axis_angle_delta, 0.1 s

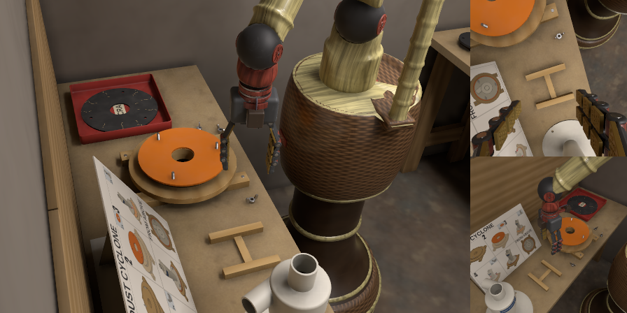R 413 334 265, 1 0 -100, -98 17 -1, 83. Camera 672 1126 992, -21 -73 -65, -97 24 5

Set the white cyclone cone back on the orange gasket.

position: -0.4 5.2 2.1; rotation: 0.16 0.09 -0.98 2.5; gripper: 7.8
